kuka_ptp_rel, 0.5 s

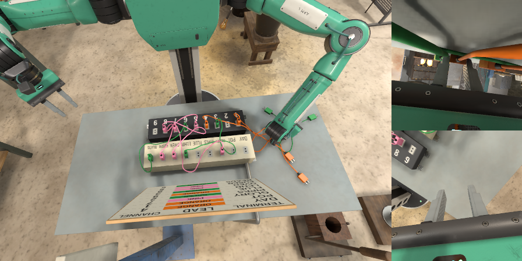R joints 102 89 -89 126 100 -86 -6, 435 -405 324, 18 19 -97, 69 -72 -1, 38. L joints 80 49 -129 92 70 -104 -6, 429 512 16, -43 75 -50, -86 -50 -1, 24. Torso joints 689. Camera 818 36 818, -44 -2 -90, 9 99 -7

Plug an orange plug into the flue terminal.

R: PTP_REL {A1 0.04, A2 0.19, A3 0.03, A4 0.12, A5 0.03, A6 -0.01, A7 -0.06}
L: PTP_REL {A1 2.51, A2 2.12, A3 0.50, A4 3.50, A5 -0.07, A6 -1.98, A7 0.10}
L: GRIP(0.0)
